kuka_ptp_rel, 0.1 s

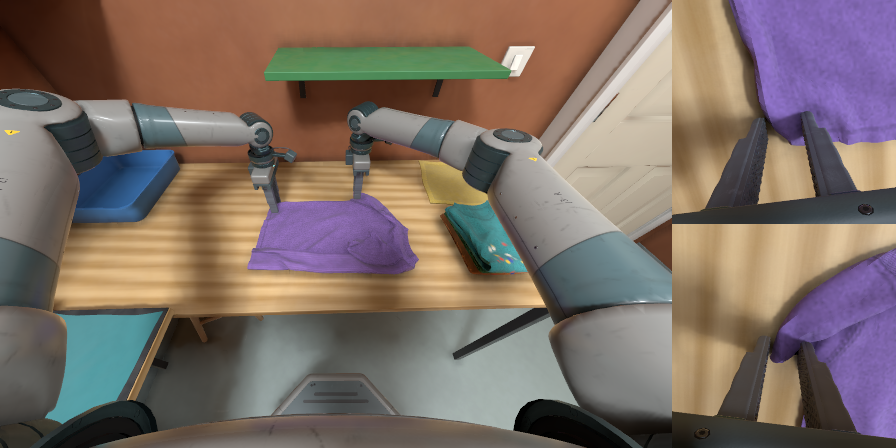R joints 86 13 -92 62 88 -85 -41, 744 -75 22, 0 0 -100, -100 0 0, 28. L joints 99 31 -114 85 99 -71 -39, 681 204 21, 0 0 -100, -100 1 0, 34. Torso joints 628. Base. Head 0 49. Camera 135 1 550, 66 0 -76, 0 -100 0

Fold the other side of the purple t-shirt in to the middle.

R: PTP_REL {A1 -0.12, A2 -0.05, A3 -0.01, A4 -0.09, A5 -0.08, A6 0.09, A7 -0.03}
L: PTP_REL {A1 -0.10, A2 -0.05, A3 0.00, A4 -0.03, A5 -0.07, A6 0.06, A7 0.04}
